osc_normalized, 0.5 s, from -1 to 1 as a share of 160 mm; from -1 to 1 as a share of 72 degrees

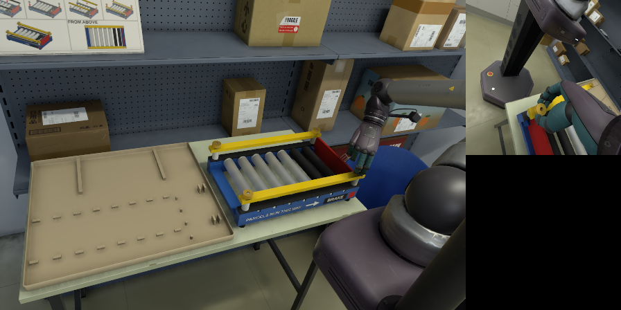R 382 -196 131, 0 -1 -100, -66 75 -1, 20, tips 16 29 124, 24 64 125, 7 64 125, -10 43 56, -22 42 51. Base. Camera -156 539 710, 71 -38 -59, -39 -91 13

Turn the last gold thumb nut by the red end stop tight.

[-0.018, 0.001, 0.003, -0.001, -0.002, -0.813, 0.90, 0.000, 0.000, 0.000, 0.000, 0.000, 0.000, 0.000, 0.000, 0.000, 0.000, 0.000, 0.000, 0.000, 0.000, 0.000, 0.000, 0.000, 0.000]
